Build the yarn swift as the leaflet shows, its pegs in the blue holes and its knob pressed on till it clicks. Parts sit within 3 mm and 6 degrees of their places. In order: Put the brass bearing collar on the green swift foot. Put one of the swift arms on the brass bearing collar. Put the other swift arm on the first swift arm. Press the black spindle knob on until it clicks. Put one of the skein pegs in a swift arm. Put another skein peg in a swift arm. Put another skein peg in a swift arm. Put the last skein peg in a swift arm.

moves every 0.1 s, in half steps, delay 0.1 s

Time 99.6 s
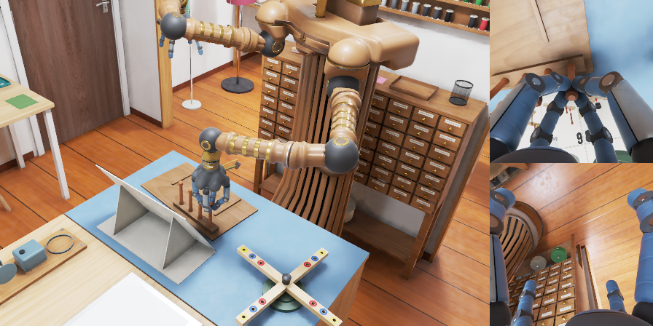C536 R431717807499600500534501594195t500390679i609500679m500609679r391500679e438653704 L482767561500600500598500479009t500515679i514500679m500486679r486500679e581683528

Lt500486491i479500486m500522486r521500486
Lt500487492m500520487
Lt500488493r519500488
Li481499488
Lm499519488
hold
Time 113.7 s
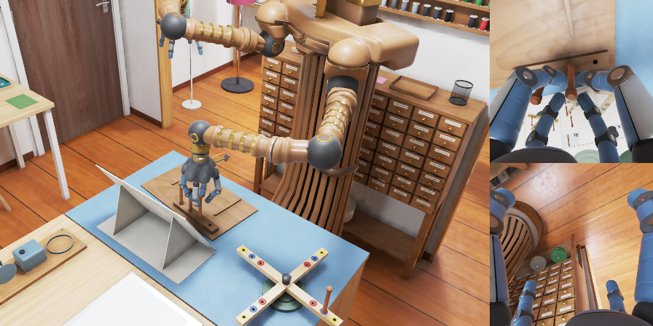C536 R431717807499600500534501594195t500390679i609500679m500609679r391500679e438653704 L473767571500600500598500482034t500527679i526500679m501473679r473500679e569683531

L502500500
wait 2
Lt500494500i495500500m499506500r505500500
Lt500488500i489500500m499512500r511500500
Lt500488500i488500500m500513500r512500500
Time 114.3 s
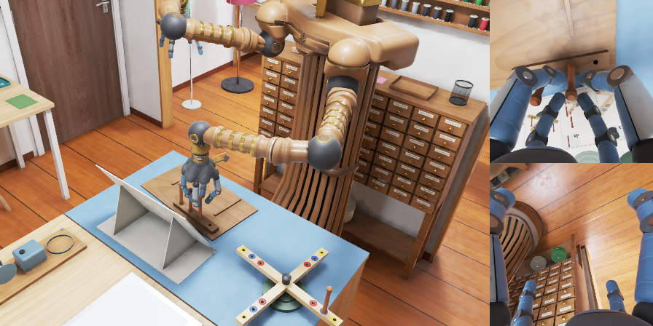C536 R431717807499600499534501594195t500390679i609500679m500609679r391500679e438653704 L473767570500600500598500482029t500524679i524500679m500475679r475500679e569683531

Lt500498499i496500499m500504498r504500499
Lt500493496i489500494m500511494r511500494
Lt500497500i497500500m500503500r504500500
Lt500494498i493500497m500508497r507500497
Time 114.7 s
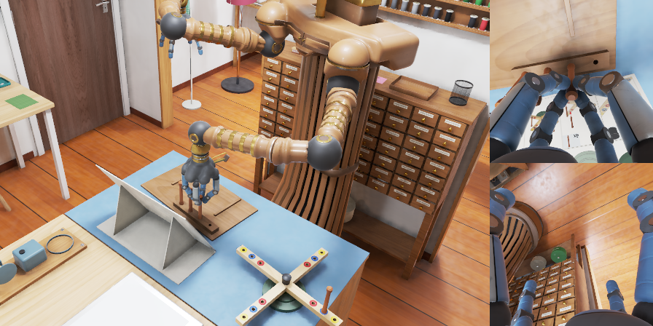C536 R431717807499600500534501594195t500390679i609500679m500609679r391500679e438653704 L473767570500600500598500482009t500515678i514500677m500486677r485500677e569683531

Lt500490495i485500492m500515492r514500492
Lt500486491i479500486m500522486r521500486
Lr519501488
Lm500520487
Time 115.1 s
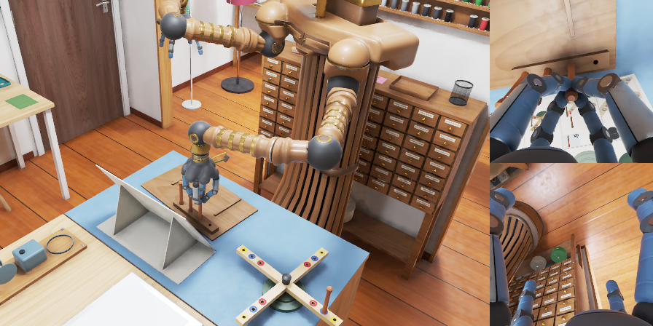C536 R431717807499600499534501594195t500390679i609500679m500609679r391500679e438653704 L473767570500600500598500482006t500513678i513500677m500487678r487500677e569683531

Li481499488
hold
hold
L502476500e496482500
L504452500e498470500
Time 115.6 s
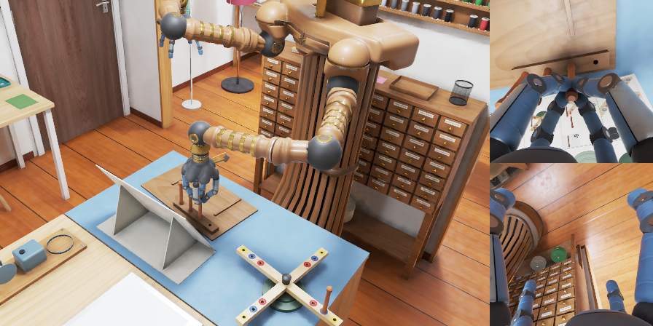C536 R431717807499600500534501594195t500390679i609500679m500609679r391500679e438653704 L473765570500600500598500482006t500513678i513500677m500488678r487500677e569682531

L507434491498500502500e508466497
L513426481494498506500e516458497
L520428465487494511500
L529432450483492515500
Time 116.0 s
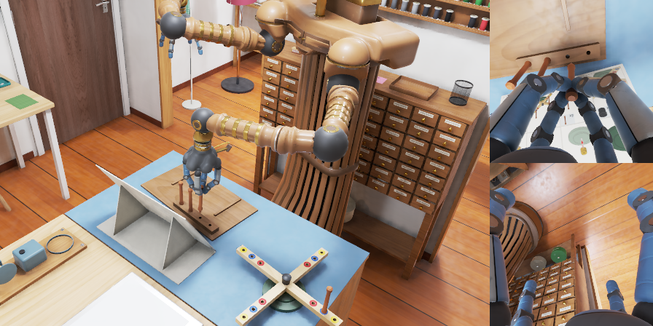C536 R431717807499600499534501594195t500390679i609500679m500609679r391500679e438653704 L475750566495600495599504484006t500513678i513500677m500488678r487500677e575672530

L534438436479490519500
L539448427477490522500e582462490
L541454423476490524500e584466494
L541456423476488526500e588480496
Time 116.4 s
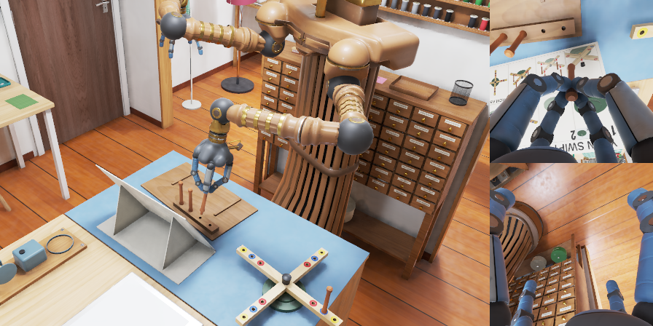C536 R431717807499600499534501594195t500390679i609500679m500609679r391500679e438653704 L482738550480595478598518490006t500513678i513500677m500488677r487500677e593664527

L541458421478488526500e586488500
L542462419480490523500e590496502
L544466415481490521500e588506504
L546472411487488519500e583508508
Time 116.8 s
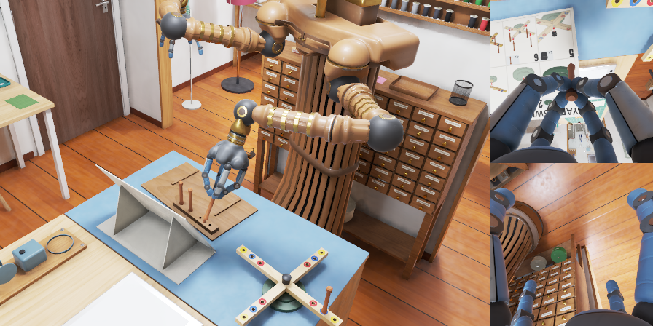C536 R431717807499600499534501594195t500390679i609500679m500609679r391500679e438653704 L490730531466586461594534494006t500513678i513500677m500488677r487500677e614662528

L544480409495488514500e575514509
L544488407499488510500e563516510
L543498405504488504500e551514508
L544506407512488499500e532516506
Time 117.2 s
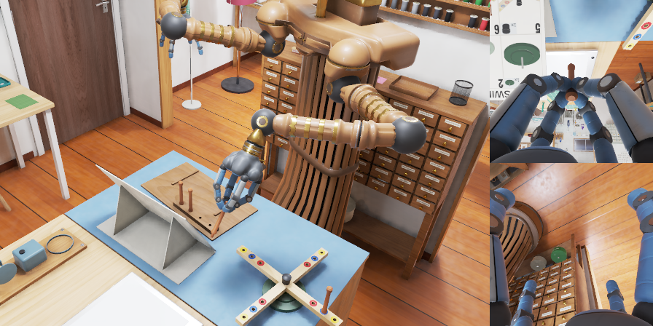C536 R431717806499600499534501594195t500390679i609500679m500609679r391500679e438653704 L499727510464583458591541502006t500513678i513500677m500488677r487500677e629665530

L542512407518488495500e514516501
L542520407521488488500e494514496
L540526411525488484500e477506494
L536528417527490482500
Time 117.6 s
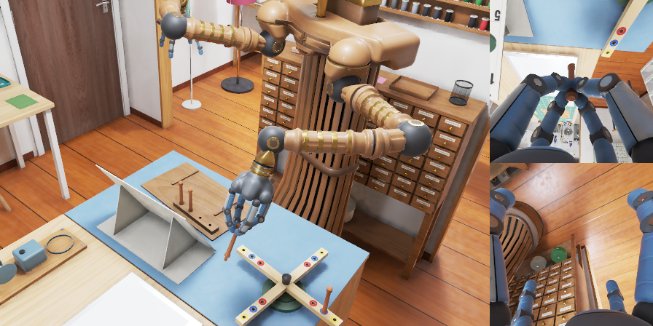C536 R431717806499600500534501594195t500390679i609500679m500609679r391500679e438653704 L508732490474592470593532516006t500513678i513500677m500488677r487500677e630668530

L534530419527490480500
L533530424527488480500
L533530426525488480500e421508485
L531528428523490480500i481498488m499520486r518501489
